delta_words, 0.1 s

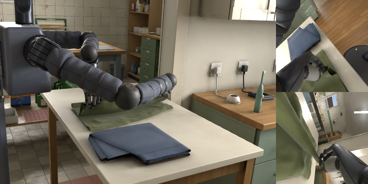R 159 435 1465, 37 76 53, -47 -34 81, 0, tips 17 48 121, 22 61 127, 4 50 123, -13 50 122, -28 51 109. L -195 422 1226, -17 94 31, -44 -35 83, 0, tips 15 -50 119, 17 -60 125, 4 -56 123, -13 -55 122, -28 -57 109. Base. Camera 502, 1 28 96, 100 -5 0

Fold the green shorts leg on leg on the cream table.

R right 1 down 2 near 1t500510495i499484494m500500500r500500500l500500500 L right 1 down 3 near 1t505475484i502521491m501507497r500499500l500500500 B500500500
